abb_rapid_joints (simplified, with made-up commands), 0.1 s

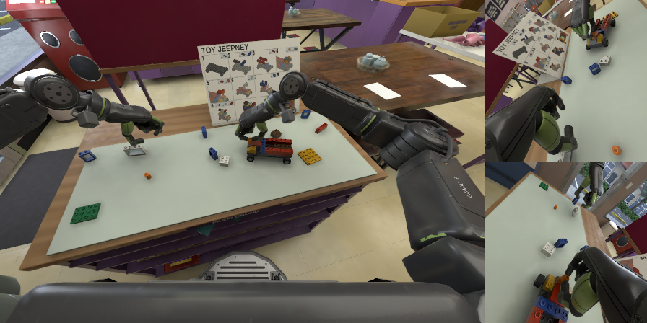R joints 80 29 -76 85 102 -66 -34, 505 -24 73, -2 3 -100, 9 100 3, 3, tips 18 33 106, 18 59 108, 6 45 63, -10 43 56, -22 42 51. L joints 84 73 -77 105 100 -62 -15, 471 297 111, 0 -1 -100, -70 71 0, 19, tips 16 -23 107, 17 -71 108, 6 -44 74, -10 -41 66, -21 -39 60. Torso joints 276. Base. Head 0 52. Camera 97 2 477, 61 0 -79, 0 -100 0
T_ROB_R: MoveAbsJ [79.8,29.3,-75.8,84.6,101.9,-65.7,-34.1], v10, fine, tool0;
T_ROB_R: g_MoveTo 3.5;
T_ROB_R: Set_thumb [17.7,33.3,106.2];
T_ROB_R: Set_index [18.2,58.9,107.9];
T_ROB_R: Set_middle [6.5,44.6,63.1];
T_ROB_R: Set_ring [-10.1,42.9,56.0];
T_ROB_R: Set_little [-21.8,41.7,50.6];
T_ROB_L: MoveAbsJ [84.5,73.2,-76.9,105.2,99.8,-62.0,-15.0], v10, fine, tool0;
T_ROB_L: g_MoveTo 19.0;
T_ROB_L: Set_thumb [16.5,-23.2,106.6];
T_ROB_L: Set_index [17.0,-70.6,107.9];
T_ROB_L: Set_middle [6.4,-43.7,74.0];
T_ROB_L: Set_ring [-10.1,-40.5,65.7];
T_ROB_L: Set_little [-21.4,-38.5,59.8];
Set_torso [275.5];
Set_base [0.0,0.0,0.0];
Set_head [0.0,52.0];

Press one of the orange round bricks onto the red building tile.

T_ROB_R: MoveAbsJ [79.5,29.4,-75.8,84.7,101.7,-65.5,-34.2], v30, fine, tool0;
T_ROB_R: g_MoveTo 0.0;
T_ROB_R: Set_thumb [18.3,38.8,103.8];
T_ROB_R: Set_index [19.3,53.0,105.2];
T_ROB_R: Set_middle [6.5,44.6,63.0];
T_ROB_R: Set_ring [-10.2,43.2,55.8];
T_ROB_R: Set_little [-21.4,41.8,50.6];
T_ROB_L: Set_thumb [16.5,-23.3,106.5];
T_ROB_L: Set_index [16.7,-71.2,107.6];
T_ROB_L: Set_middle [6.4,-43.7,74.1];
T_ROB_L: Set_ring [-10.5,-40.9,65.5];
T_ROB_L: Set_little [-21.1,-38.6,59.8];
